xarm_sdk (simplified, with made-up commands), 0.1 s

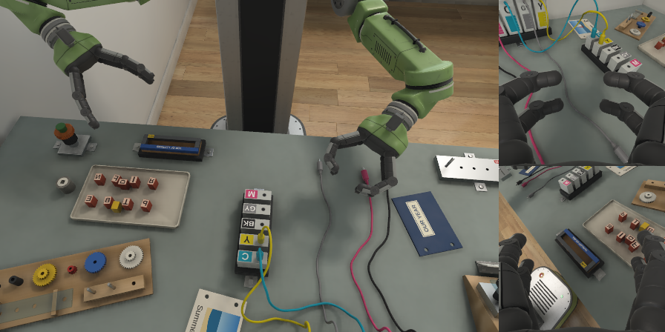R 362 -333 151, 54 62 -57, 65 -74 -18, 126, tips 18 -74 147, 18 74 147, -18 74 147, -18 -74 147. L 566 99 99, 60 -68 -42, -71 -69 11, 43, tips 19 30 131, 18 -29 130, -18 -29 130, -18 30 130. Base. Camera 859 -98 625, -55 3 -84, 7 100 -1
right.set_servo_cartesian([362.1, -332.6, 151.3, -162.3, -53.4, 26.9])
right.set_gripper_position(850)
right.move_thumb(18.4, -73.8, 146.7)
right.move_index(18.4, 73.6, 146.7)
right.move_middle(-18.4, 73.6, 146.7)
right.move_ring(-18.4, -73.6, 146.7)
left.set_servo_cartesian([565.7, 98.9, 99.4, 164.9, -64.5, -32.1])
left.set_gripper_position(290)
left.move_thumb(18.7, 29.9, 130.6)
left.move_index(18.4, -29.1, 130.3)
left.move_middle(-18.4, -29.4, 130.4)
left.move_ring(-18.4, 29.7, 130.3)
base.move(0.0, 0.0, 0.0)

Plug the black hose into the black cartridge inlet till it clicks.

right.set_servo_cartesian([361.8, -332.6, 151.4, -162.4, -53.4, 27.0])
left.set_servo_cartesian([554.7, 129.5, 93.6, 166.4, -52.8, -30.0])
left.set_gripper_position(289)
left.move_thumb(18.7, 29.4, 130.3)
left.move_middle(-18.4, -30.1, 130.3)
left.move_ring(-18.4, 30.0, 130.2)
